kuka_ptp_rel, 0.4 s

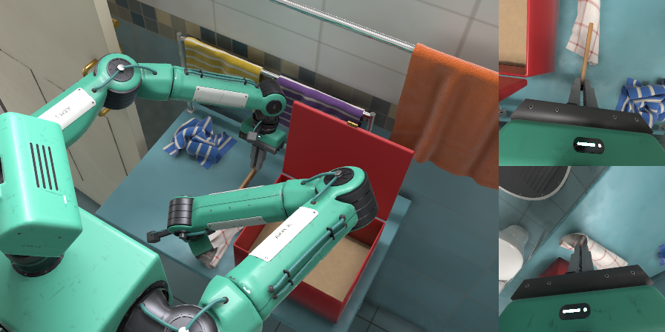R joints 87 14 -122 123 -124 70 -27, 386 -24 67, 20 0 -98, 54 83 11, 2. L joints 87 0 -115 52 118 -81 45, 641 -25 109, -33 -1 -94, 2 100 -2, 7. Torso joints 690. Base. Camera -87 -480 1328, 48 31 -82, 53 -85 -1

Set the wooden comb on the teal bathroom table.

R: PTP_REL {A1 -0.07, A2 -0.01, A3 -0.06, A4 -0.04, A5 -0.10, A6 -0.03, A7 0.03}
R: GRIP(4.6)
L: PTP_REL {A1 0.37, A2 3.94, A3 -0.58, A4 1.27, A5 3.76, A6 0.92, A7 8.08}
L: GRIP(4.6)
